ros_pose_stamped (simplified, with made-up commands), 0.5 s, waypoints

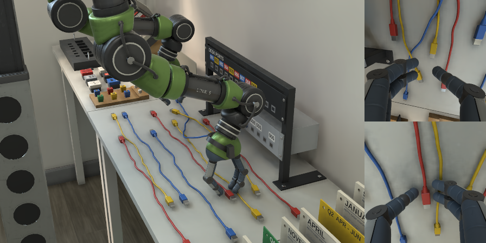R 365 -231 818, 4 -10 -99, 100 3 3, 22, tips 0 -19 145, 12 19 146, -12 19 147. L 393 218 885, 18 1 -98, -98 4 -18, 22, tips 0 20 145, 12 -19 147, -12 -19 147. Base. Camera -118 -1195 1527, 32 84 -43, 93 -37 -3
right_pose: {position: {x: 0.3652, y: -0.2312, z: 0.8175}, orientation: {x: 0.694, y: 0.718, z: -0.022, w: 0.047}}
right_gripper: {position: 0.0215}
right_thumb: {thumb_x: 0.0000, thumb_y: -0.0194, thumb_z: 0.1451}
right_index: {index_x: 0.0115, index_y: 0.0191, index_z: 0.1464}
right_middle: {middle_x: -0.0115, middle_y: 0.0193, middle_z: 0.1466}
left_pose: {position: {x: 0.3933, y: 0.2177, z: 0.8849}, orientation: {x: -0.692, y: 0.716, z: -0.058, w: 0.068}}
left_gripper: {position: 0.0220}
left_thumb: {thumb_x: 0.0000, thumb_y: 0.0202, thumb_z: 0.1450}
left_index: {index_x: 0.0115, index_y: -0.0189, index_z: 0.1466}
left_middle: {middle_x: -0.0115, middle_y: -0.0189, middle_z: 0.1466}
base: {forward: 0.0000, left: 0.0000, turn_left: 0.000}

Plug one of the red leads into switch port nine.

right_pose: {position: {x: 0.3661, y: -0.2407, z: 0.8151}, orientation: {x: 0.694, y: 0.718, z: -0.023, w: 0.049}}
right_gripper: {position: 0.0173}
right_thumb: {thumb_x: 0.0000, thumb_y: -0.0153, thumb_z: 0.1451}
right_index: {index_x: 0.0115, index_y: 0.0151, index_z: 0.1463}
right_middle: {middle_x: -0.0115, middle_y: 0.0143, middle_z: 0.1465}
left_pose: {position: {x: 0.3933, y: 0.2175, z: 0.8850}, orientation: {x: -0.692, y: 0.716, z: -0.058, w: 0.068}}
left_gripper: {position: 0.0218}
left_thumb: {thumb_x: 0.0000, thumb_y: 0.0204, thumb_z: 0.1451}
left_index: {index_x: 0.0115, index_y: -0.0185, index_z: 0.1463}
left_middle: {middle_x: -0.0115, middle_y: -0.0185, middle_z: 0.1463}
base: {forward: 0.0001, left: 0.0000, turn_left: 0.000}
